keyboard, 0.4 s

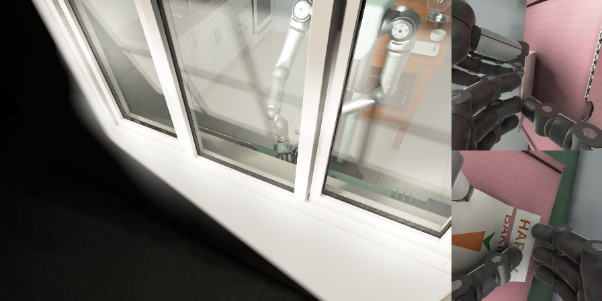R 199 1266 1043, 12 86 -50, -22 -47 -85, 9, tips 0 -13 144, 23 13 146, 0 13 146, -23 14 147. L 262 1253 1102, -63 38 -68, 22 92 32, 0, tips 0 3 141, 23 -15 147, 0 -10 144, -23 -14 147. Base. Camera 1365, -8 72 69, 99 11 0

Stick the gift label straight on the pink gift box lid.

R> z11 thumb 0 -2 0 L> d3 w3 thumb 0 8 3 index 0 -1 0 middle 0 -14 6 ring 0 -1 0
